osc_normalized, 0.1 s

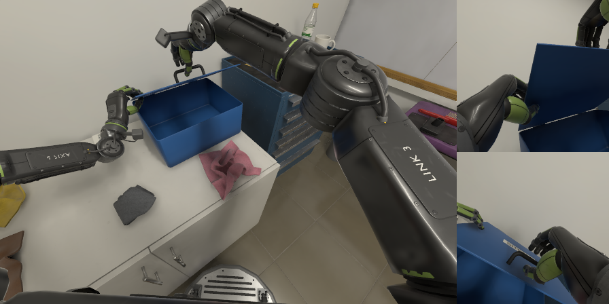R 664 180 335, 28 21 -93, 72 60 36, 31, tips 15 24 124, 21 70 125, 4 70 125, -12 71 121, -27 73 110. L 629 345 241, 93 -19 -32, -36 -30 -88, 0, tips 16 -43 121, 22 -57 124, 5 -57 124, -12 -57 122, -28 -56 109. Base. Head 3 49. Camera 102 7 572, 66 3 -75, 5 -100 0

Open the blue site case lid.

[-0.037, -0.029, 0.037, 0.000, 0.000, 0.000, 0.23, 0.000, 0.000, 0.000, 0.000, 0.000, 0.000, 0.000, 0.000, 0.000, 0.000, 0.000, 0.000, 0.000, 0.000, 0.000, 0.000, 0.000, 0.000, 0.000, 0.000, 0.000, 1.00, 0.000, 0.000, 0.000, 0.000, 0.000, 0.000, 0.000, 0.000, 0.000, 0.000, 0.000, 0.000, 0.000, 0.000, 0.000, 0.000, 0.000, 0.000, 0.000, 0.000]
